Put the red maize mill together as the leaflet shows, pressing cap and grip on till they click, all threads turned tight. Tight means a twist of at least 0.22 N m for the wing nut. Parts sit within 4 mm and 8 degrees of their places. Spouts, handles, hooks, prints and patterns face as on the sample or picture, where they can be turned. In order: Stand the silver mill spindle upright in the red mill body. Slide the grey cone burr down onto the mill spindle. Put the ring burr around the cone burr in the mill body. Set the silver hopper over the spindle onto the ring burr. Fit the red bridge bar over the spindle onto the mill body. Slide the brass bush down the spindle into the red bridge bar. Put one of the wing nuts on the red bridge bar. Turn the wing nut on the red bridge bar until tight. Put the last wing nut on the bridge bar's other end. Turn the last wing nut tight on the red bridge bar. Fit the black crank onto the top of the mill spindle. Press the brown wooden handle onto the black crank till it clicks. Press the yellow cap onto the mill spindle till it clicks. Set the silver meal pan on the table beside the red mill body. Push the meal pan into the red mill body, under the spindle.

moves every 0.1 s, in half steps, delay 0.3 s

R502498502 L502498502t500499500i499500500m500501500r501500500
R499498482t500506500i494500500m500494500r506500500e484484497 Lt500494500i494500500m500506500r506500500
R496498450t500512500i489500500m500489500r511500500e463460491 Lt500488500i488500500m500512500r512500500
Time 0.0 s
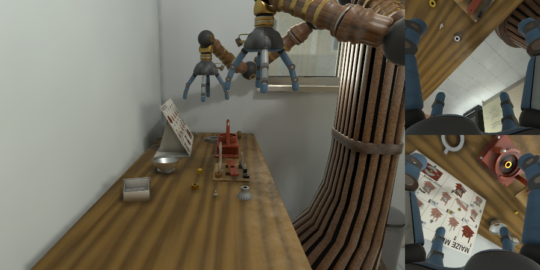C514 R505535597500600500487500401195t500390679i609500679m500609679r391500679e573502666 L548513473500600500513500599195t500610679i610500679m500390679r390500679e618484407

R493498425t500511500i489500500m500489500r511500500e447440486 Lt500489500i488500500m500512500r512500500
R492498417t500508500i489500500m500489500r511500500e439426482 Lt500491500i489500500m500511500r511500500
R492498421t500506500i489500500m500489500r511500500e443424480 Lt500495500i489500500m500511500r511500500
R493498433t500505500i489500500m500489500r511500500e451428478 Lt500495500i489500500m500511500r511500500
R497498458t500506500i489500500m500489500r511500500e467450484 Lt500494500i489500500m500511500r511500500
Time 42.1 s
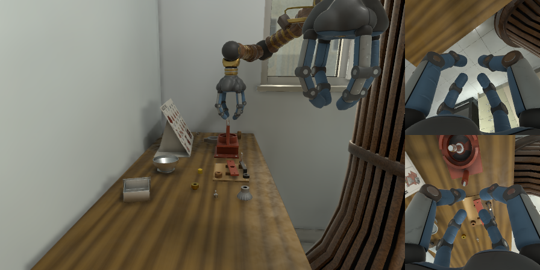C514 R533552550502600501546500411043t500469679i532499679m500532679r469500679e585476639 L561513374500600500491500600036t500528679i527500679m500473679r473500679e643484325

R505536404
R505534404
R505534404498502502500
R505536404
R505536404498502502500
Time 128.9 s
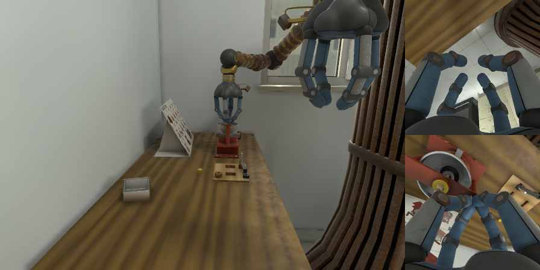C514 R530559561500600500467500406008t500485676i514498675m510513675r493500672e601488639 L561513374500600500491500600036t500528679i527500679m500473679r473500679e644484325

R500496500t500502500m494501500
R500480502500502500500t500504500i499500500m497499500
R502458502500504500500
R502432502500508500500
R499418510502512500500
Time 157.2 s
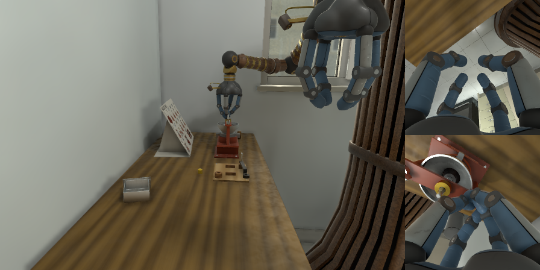C514 R534559593500600499535501594000t500495674i510481677m520496667r508516665e628493640 L561513374500600500491500600036t500528679i527500679m500473679r473500679e643484325

R500480506502474502500t500474506i520513503m488535514r459490515
R506484500502468500500t500483503i515508503m494522508r459491513
R506492498500444500500t500491502i507508501m492509502r465491509
R502496500500418500500t500500499i502506500r494494502e480446525
R500498500500408500500t500502499r508497499
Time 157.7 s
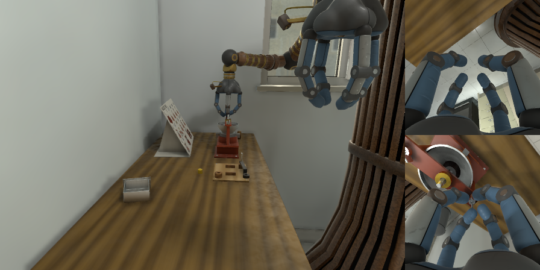C514 R534557595499600500512500599029t500474678i526492678m508523676r485508672e627487644 L561513374500600500491500600036t500528679i527500679m500473679r473500679e643484325

R500498500500406500500r512500498
R500498500500406500500e478442522
R502498500500406500500
R502498500500408500500
R504498500500414500500r501500500e479450513
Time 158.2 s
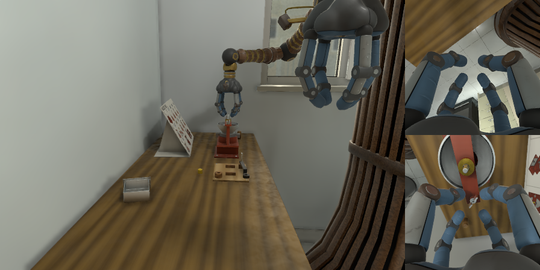C514 R534556595500600500443500582045t500468679i533499679m500532678r464499680e623474649 L561513374500600500491500600036t500528679i527500679m500473679r473500679e643484325

R502504500500446500500
R502512500
R502514500498498500500
R502512500
R502508500
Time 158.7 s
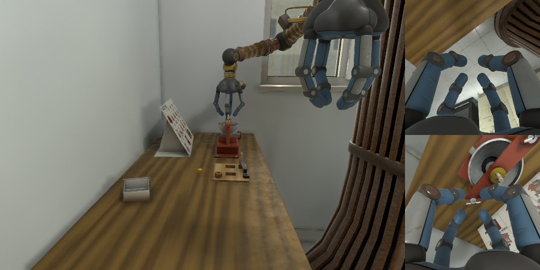C514 R534557595500600501402500518045t500468679i533500679m500532678r467500679e617462653 L561513374500600500491500600036t500528679i527500679m500473679r473500679e643484325

hold
hold
hold
R502498498500492500500t500505500i495500500m500496500r505500500
R502496498500486500500
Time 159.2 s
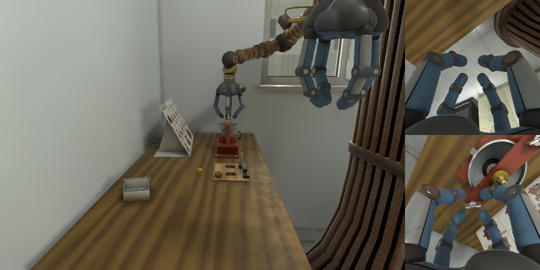C514 R534559595500600500402500518045t500468679i533500679m500532678r468500679e618463653 L561513374500600500491500600036t500528679i527500679m500473679r473500679e643484325

R502498498500490500500t500505500i495500500m500496500r506500500
Rt500505500i495500500m500496500r506500500
Rt500505500i495500500m500496500r506500500
Rt500505500i495500500m500496500r506500500
Rt500505500i494500500m500495500r506500500
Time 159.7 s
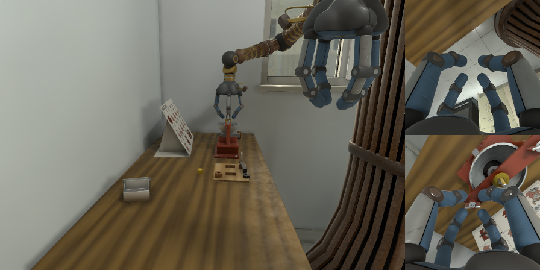C514 R534559594500600500401500511035t500473679i528500679m500528679r473500679e617462653 L561513374500600500491500600036t500528679i527500679m500473679r473500679e643484325

Rt500505500i494500500m500495500r506500500
Rt500505500i494500500m500495500r506500499
R502498500t500505500i494500499m500495500r507500499
Rt500505500i494500499m500495500r501500499
Rt500505500i494500500m500495500
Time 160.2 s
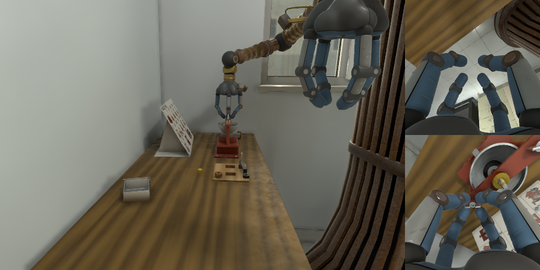C514 R534559595500600500401500511021t500481679i520500679m500522679r481500680e617462653 L561513374500600500491500600036t500528679i527500679m500473679r473500679e643484325

Rt500505500m500495500
Rt500500499i501500500m500494500
Rt500509494i487500492m501487493r514500493
R502500500500508500500t500521486i471500479m501471479r530500480
R502500500500532500500t500530478i458501465m501459464r541499467
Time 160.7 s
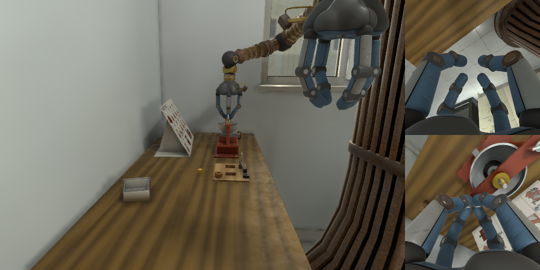C514 R534559594500600500401500511009t500487680i514500680m499516680r482500679e617462653 L561513374500600500491500600036t500528679i527500679m500473679r473500679e643484325

R502500500500554500500t500529478i459501464m501459464r539497468e509528493
R502500500500562500500t500525481i462502469m500466472r534496473
R502500498500564500500t500528479i459504466m499464469r536494471
R502500498500566500500i459503465r538495469
R502500498500558500500
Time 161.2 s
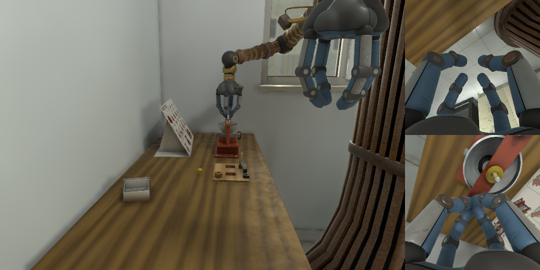C514 R534559595500600500407500538000t500491677i511497678m502510676r488504676e618465652 L561513374500600500491500600036t500528679i527500679m500473679r473500679e643484325

R502500498500534500500r535492470e502516494
hold
hold
R500500498500526500500t500492504i499509502m494505503r495491505
R500500498500550500500i497509502r497491505
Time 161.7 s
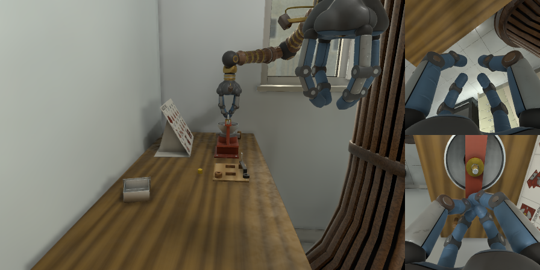C514 R534559595500600500433500575000t500494675i511492677m506510676r493509674e622474649 L561513374500600500491500600036t500528679i527500679m500473679r473500679e643484325

R500500496500538500500t500493504
Ri494511500r501488503
R502504498r502487502
Rt500503499i487513494m494493497r506487498
R502506498500504500500t500515491i468513479m494475484r523487484
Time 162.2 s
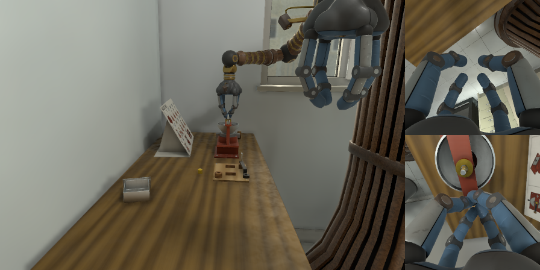C514 R534558595500600500453500588005t500489677i513487681m506514678r491513677e623478648 L561513374500600500491500600036t500528679i527500679m500473679r473500679e643484325

R502506498500524500500t500526482i453513463m493461470r537487469
R502504498500542502500t500528478i449513456m493462467r541487463
R500504498500532502500t500527479i450513457r539487466e505520492
R500504498
Rm490463468r535486468
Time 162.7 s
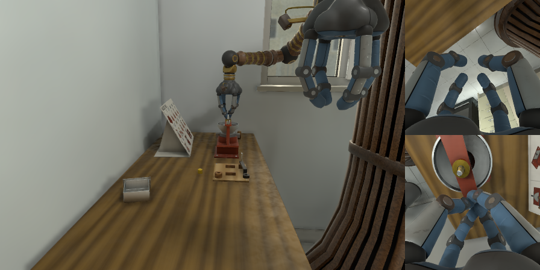C514 R534558595500600501463500593000t500492677i512486680m508509676r495513675e624479647 L561513374500600500491500600036t500528679i527500679m500473679r473500679e643484325

hold
R498504498498504500500
R498504498498522500500
R498504498498538502500
R498502500498530502500m483472477r527488475
hold
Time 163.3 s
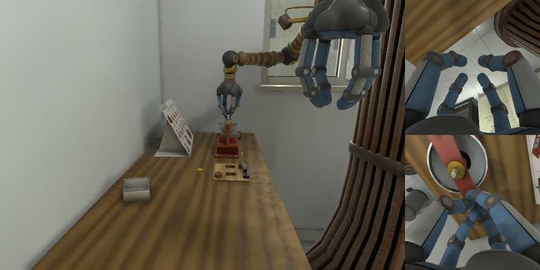C514 R535558595500600501473499596000t500494676i512484680m510508675r498514674e624482646 L561513374500600500491500600036t500528679i527500679m500473679r473500679e643484325

hold
hold
Rt500523482i452514459m483474478r524490477
Rt500514489i464514471m483484487r513490487
Rt500492499i493513491m484507502r487490502
